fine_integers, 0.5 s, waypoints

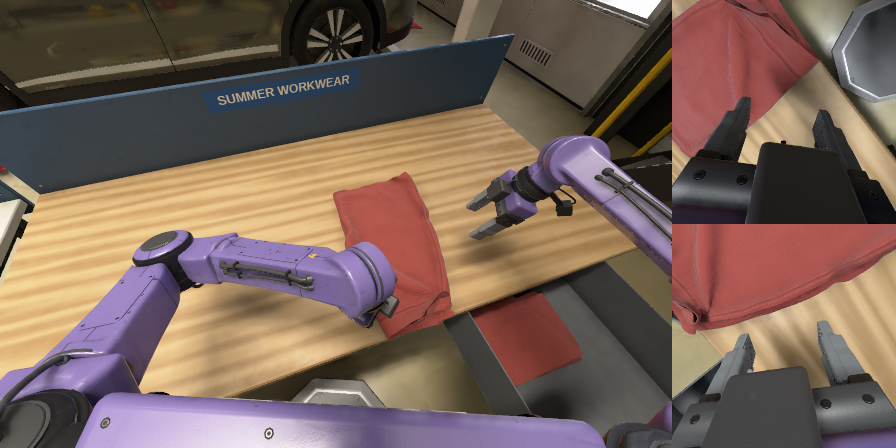R 509 -301 971, 8 34 -94, 99 -12 4, 70. L 307 -66 959, 20 -24 -95, -81 50 -30, 70. Base. Head 3 54. Camera 123 3 1471, 58 3 -81, 5 -100 0
50911,-30149,97141,-21625,-19337,-4322,7001,30738,-6587,95887,-14591,26685,-4782,6962,0,0,0,505,9489

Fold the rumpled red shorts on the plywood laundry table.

44235,-29754,95140,-18360,-22520,-3354,7001,29297,-2367,94577,-23194,22135,-4609,6962,-1,0,-3,497,9490
